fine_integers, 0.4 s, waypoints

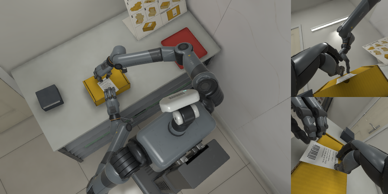R 584 24 97, 1 5 -100, 24 97 5, 21, tips 17 28 124, 25 65 124, 6 66 125, -14 66 121. L 471 36 133, 81 -44 -38, -40 5 -91, 17, tips 17 -30 124, 25 -64 125, 6 -64 125, -14 -64 121. Base. Camera -35 257 1572, 24 -23 -94, -61 -79 4
58421,2384,9720,3759,31136,843,2082,1655,2841,12359,2518,6529,12428,560,6617,12465,-1428,6605,12118,47066,3639,13288,-13038,18542,-13579,1700,1689,-3023,12369,2501,-6373,12510,560,-6372,12456,-1409,-6396,12130,0,0,0

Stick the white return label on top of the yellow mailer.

56948,-319,10843,3751,31128,847,2258,1673,2755,12417,2501,6546,12432,560,6557,12438,-1418,6602,12121,46453,5684,9325,-14386,18110,-12695,1505,1677,-3029,12371,2494,-6367,12511,560,-6272,12456,-1408,-6363,12038,2,0,-5
